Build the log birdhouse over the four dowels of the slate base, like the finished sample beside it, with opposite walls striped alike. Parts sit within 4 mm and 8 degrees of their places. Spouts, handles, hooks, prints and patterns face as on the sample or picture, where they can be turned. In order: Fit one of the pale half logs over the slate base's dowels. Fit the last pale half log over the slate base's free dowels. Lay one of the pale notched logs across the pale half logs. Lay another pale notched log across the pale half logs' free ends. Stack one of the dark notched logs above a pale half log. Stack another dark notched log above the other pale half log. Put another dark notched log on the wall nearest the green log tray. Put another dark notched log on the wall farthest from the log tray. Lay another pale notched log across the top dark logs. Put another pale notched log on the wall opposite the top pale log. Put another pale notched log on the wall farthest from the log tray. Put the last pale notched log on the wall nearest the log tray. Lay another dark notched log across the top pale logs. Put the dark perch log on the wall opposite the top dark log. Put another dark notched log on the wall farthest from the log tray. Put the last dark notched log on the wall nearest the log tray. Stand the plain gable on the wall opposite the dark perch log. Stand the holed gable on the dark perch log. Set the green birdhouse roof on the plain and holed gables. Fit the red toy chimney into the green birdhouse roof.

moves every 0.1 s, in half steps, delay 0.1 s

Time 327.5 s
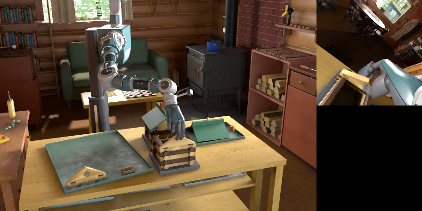C520 R520660599498600499530500405022t515528625i524565625m506565626r490541561l479540555e439610665

R495498504r500500502l500500502
Rr500500502
Rr500500502
Rr500500502l500500501
R497492505i499501500
R495478504
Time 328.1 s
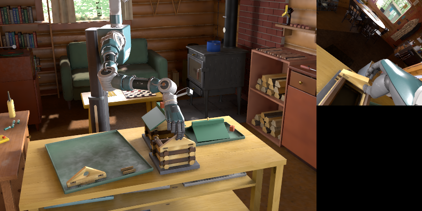C520 R520660599498600499530500405022t515528625i524565625m506565626r490541565l478540558e439610664

R489468502l501499501
R483466501
R475472498500498500500
R470480495
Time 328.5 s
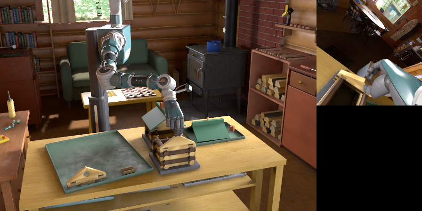C520 R518654599498600499530499405022t515528625i523566625m506565626r490541566l479539560e436607663

R462490492
R455500492501498498500e468468491
R449504493e461456491
R451506494500498500500e467448493
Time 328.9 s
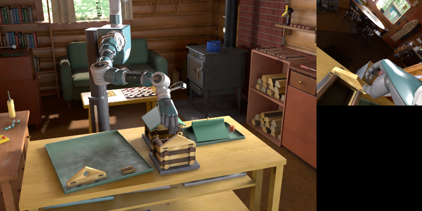C520 R510653596498600499532500405022t515528625i523566625m506565626r490541566l479539560e427597661

R454508497502498501500e476462496
R459508497e480498501
R460512500502498501500e477528506
R447516497501496498500
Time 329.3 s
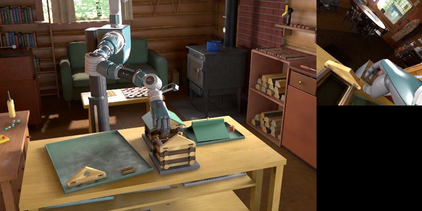C520 R503653594498600499533500406022t515528625i523566625m506565626r490541566l479539560e423591660

R431516489
R414522482501496498500
R407522478500494500500
R402524475500494500500
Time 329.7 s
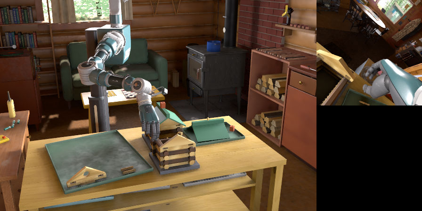C520 R487658590499600500535501406022t515528625i523566625m506565626r490541566l479539560e410606666

R401526476e463526521
R401528476501496498500e467518517
R399526475501494498500e475518517
R401526476500494500500e482514512
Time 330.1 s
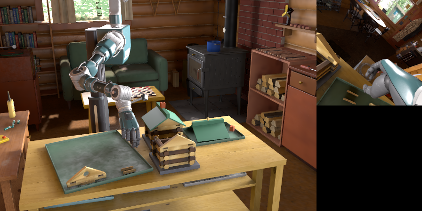C520 R468663584500600500538500408022t515528625i523566625m506565626r490541566l479539560e402611670

R403526477500494500500
R404528476500494500500
R403528477
R403526477500496500500
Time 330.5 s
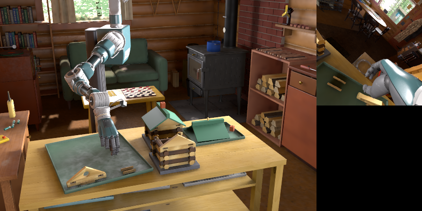C520 R447668578501600501542501409022t515528625i523566625m506565626r490541566l479539560e396614674

R406524479500494500500
R418520483
R440516490500496500500
R463510498
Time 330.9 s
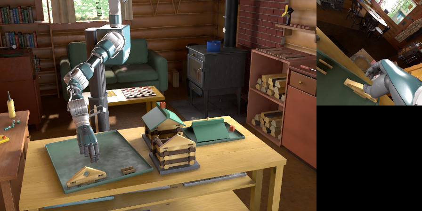C520 R427674573501600501545500411022t515528625i523566625m506565626r490541566l479539560e396615675

R483504504
hold
R503498509
hold
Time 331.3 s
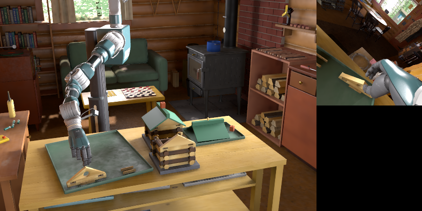C520 R421675571502600501546500411022t515528625i523566625m506565626r490541566l479539560e397614674

hold
R504510512
R504520512497502501500
R503528514
R504528512
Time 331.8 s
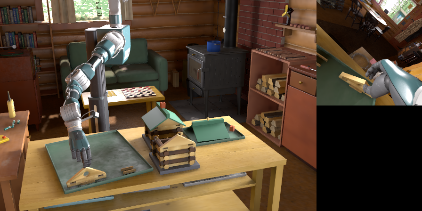C520 R421678571501600500545500411022t515528625i523566625m506565626r490541566l479539560e398615674

R504524512
R505516510
R504506512
hold
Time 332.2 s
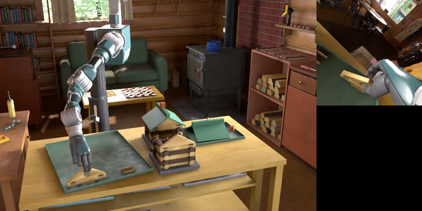C520 R421683571501600500545500411022t515528625i523566625m506565626r490541566l479539560e400617674

R503498514
hold
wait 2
Rt500506500i500495500m500494500
R504498512
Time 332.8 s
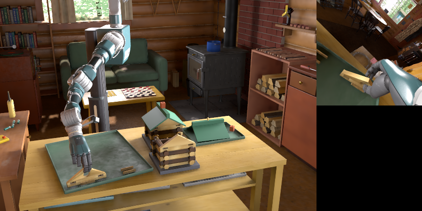C520 R421683571501600500545500411022t515528625i523566625m506565626r490541566l479539560e400618674

Rt500506500i500495500m500494500
Rt500506499i500495500m500493499
Rt500501499i500495500m500498499
Rt500502499i500498500m500498499
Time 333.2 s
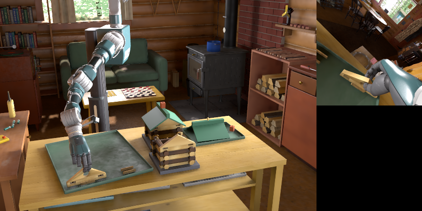C520 R421684571501600500545500411012t515533625i523560626m506560626r490541566l479539560e400618674

Rt500509498i500498499m500496498r500500499l500500499
Rt501516496i499496498m500494498r500500497l500500498
R506490513t502519494i499493497m500492496l501500497
R506482513m499491496r500500497
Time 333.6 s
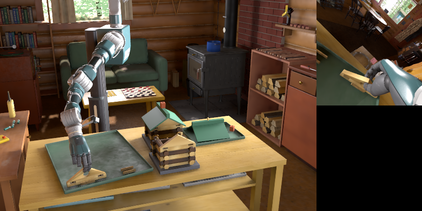C520 R421684571501600500545500411010t515534625i524559626m506559626r490541565l479539559e400618674

R504478512i499491497m499490495r500500497l501501497
R503480509m499490496
R505486510r500500497l500500498
Rr500500497l500500498
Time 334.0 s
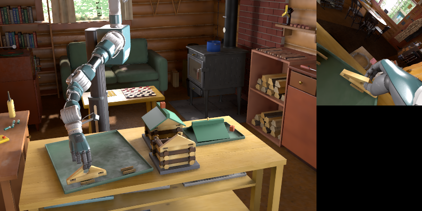C520 R421680571501600500545499411009t516535625i524559625m506559626r490541562l479540555e398617675

hold
Rr500501497l500501498
hold
hold
R506498509r499501498l500501499
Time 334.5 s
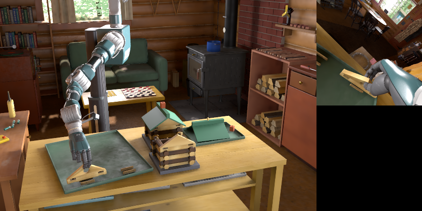C520 R421680571501600500545500411009t516535625i524559625m506559626r491541558l479540553e398617675

hold
R506498509
hold
R504498512
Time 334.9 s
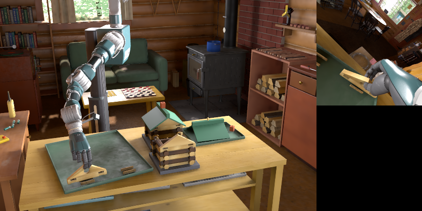C520 R422680571501600500545500411009t516535625i524559625m506559626r490542556l478541551e399616674

hold
R504494512
R504482512e533476483
R504466512e533458483
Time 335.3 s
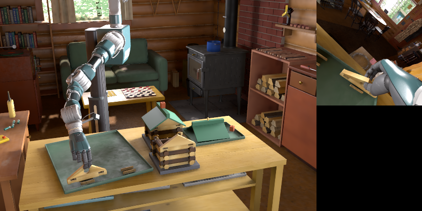C520 R422680571501600500545500411009t516535625i524559625m506559626r490542556l478541551e398616674

R505452510e533448483
R504454512e533454483
R504464512e534462484
R506482513
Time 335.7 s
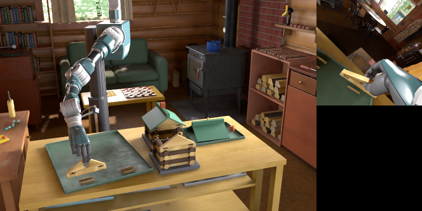C520 R422671571501600500545500411009t516535625i524559625m506559626r490542556l478541551e398608674

hold
hold
hold
hold
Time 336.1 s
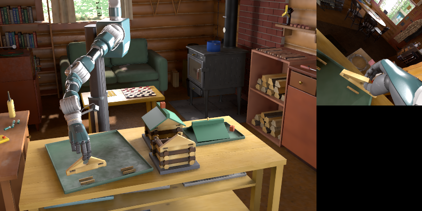C520 R422670571501600500545500411009t516535625i524559625m506559626r490542556l478541551e398606674

R507482512
R510470514
R517468518
R522474524
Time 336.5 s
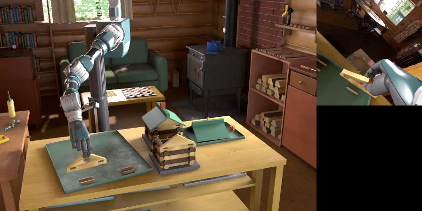C520 R423666571501600500545499411009t516535625i524559625m506559626r490542556l478541551e397605675

R535480527500502500500
R545486534
R563490546501504498500
R579490554503504499500
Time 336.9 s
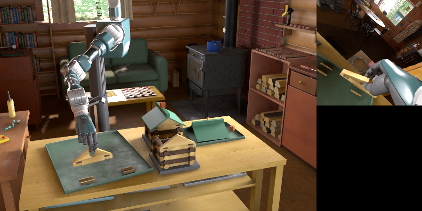C520 R431661577501600500543499410009t516535625i524559625m506559626r490542556l478541551e391605678

R589488561503504499500e508498495
R594486561502504501500e511494490
R593488563502506501500
R593488563
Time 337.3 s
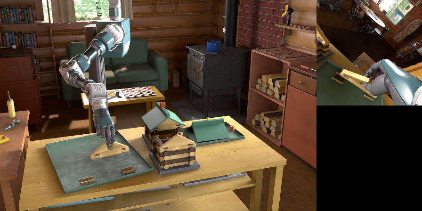C520 R450659588501600500540500408009t516535625i524559625m506559626r490542556l478541551e390605679

R595486564501504498500
R595486564501506498500
R593488563
R591488562502504501500e542488472
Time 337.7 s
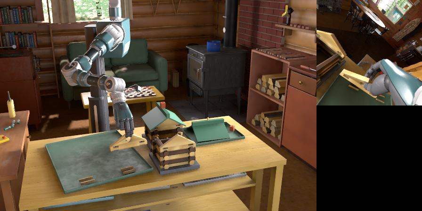C520 R467656599502600501537500407009t516535625i524559625m506559626r490542556l478541551e392606678

R593486563502504501500e547482468
R593486563502506501500e552482467
R593488563e558480466
R592488560500504500500
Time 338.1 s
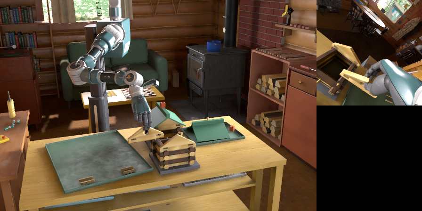C520 R488653613501600501533501406009t516535625i524559625m506559626r490542556l478541551e403603671

R589488561500504500500
R583488556503506499500
R568492546
R549498534500502500500
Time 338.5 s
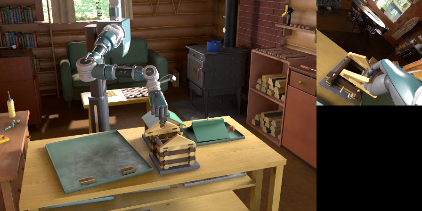C520 R504650622501600501530501405009t516535625i524559625m506559626r490542556l478541551e413598666

R533508526500502500500e534480489
R523516520e526490493
R513524513
R506526509
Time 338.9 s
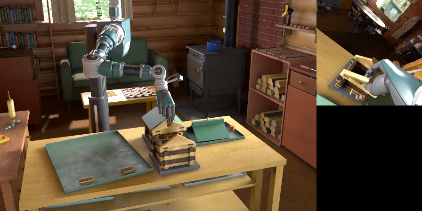C520 R511652627501600501529501404009t516535625i524559625m506559626r490542556l478541551e420593663

R501518506
R499508504t503517494i498491497r500501499l500501499
hold
hold
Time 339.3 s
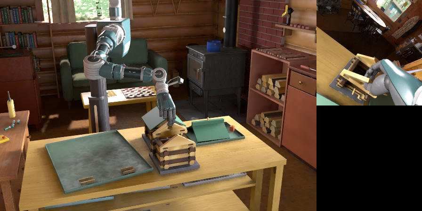C520 R512655627501600502529501404009t516535625i524559625m506558626r490542556l478542551e421595663

hold
hold
hold
R497500505
hold
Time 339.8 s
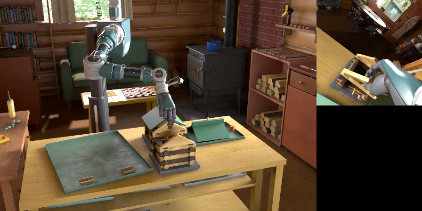C520 R512655627501600502529501404009t517535625i524559626m506558626r490543555l478542550e421595663

hold
hold
R498502503499498502500t501517494m499492496
R496504502499494502500
R495504504497492501500
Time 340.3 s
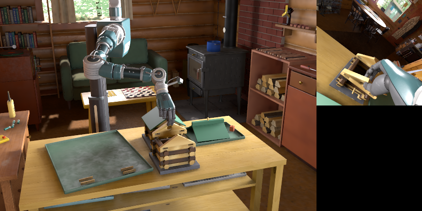C520 R511656627500600501531501405009t516535625i524559626m506558626r490543555l478542550e420595663

R495504504497492501500
R498508503
R498512503499498502500
R498512503
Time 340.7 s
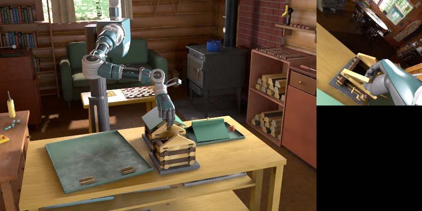C520 R510657627500600500534500406009t516535625i524559626m506558626r490543555l478542550e419594663

R497512505
R497516505
R495520504502502501500
R495522504
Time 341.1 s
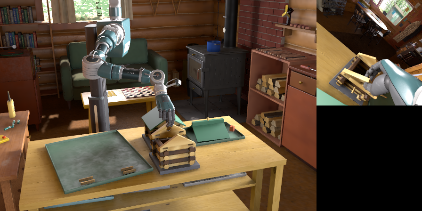C520 R510657627500600499535499406009t516535625i524559625m506558625r490543555l478542550e420595664

R496522502
hold
Rt500517494i498490496m500492497
hold
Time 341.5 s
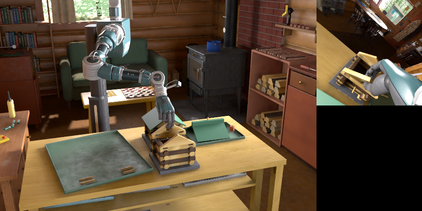C520 R510659627500600500534500406009t517535625i524559625m506558625r490543555l478542550e420596664

hold
R497506505
R497502505
R499502504
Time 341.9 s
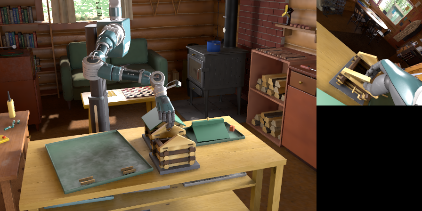C520 R510659627500600500534500406009t516534625i524558625m506558625r490543555l478542550e420596664

hold
hold
R501504506
R499508504
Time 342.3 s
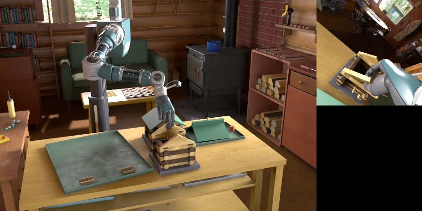C520 R510659627500600500534500406009t516534625i524558625m506558625r490543555l478542550e420596664

R498510503
hold
hold
R498504503t499517494i498491497m500493497
R499500504
